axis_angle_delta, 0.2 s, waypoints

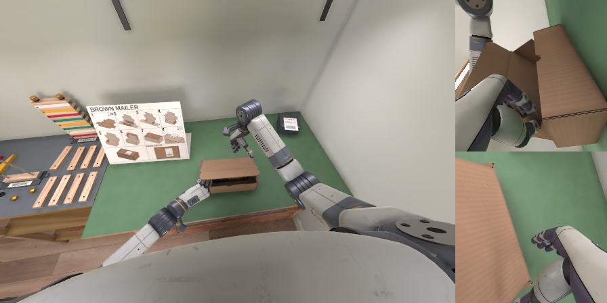R 510 -142 130, -44 -28 -85, 71 47 -52, 96, tips 15 -12 123, 21 106 124, 4 106 125, -12 107 121, -28 102 103. L 421 46 101, 93 -21 -30, 13 96 -26, 0, tips 15 -36 123, 20 -47 124, 7 -49 124, -12 -52 120, -27 -65 108. Base. Head -9 54. Camera 122 -11 704, 58 -9 -81, -15 -99 0

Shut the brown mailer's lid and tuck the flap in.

right position: -0.3 3.5 -1.0; rotation: 0.06 0.85 -0.52 7.1; thumb: 0.0 -0.1 0.0; index: 0.0 0.0 0.0; middle: 0.0 0.0 0.0; ring: 0.0 0.0 0.0; little: -0.1 0.2 -0.2
left position: 0.0 0.0 -0.1; rotation: -0.78 0.51 -0.37 0.3; thumb: 0.3 -3.2 -1.6; index: -0.2 2.6 -1.6; middle: -0.2 0.9 -0.5; ring: 0.1 0.6 -0.3; little: 0.0 0.0 0.0
base: 0.0 0.0 0.0
head: 0.1 -0.1
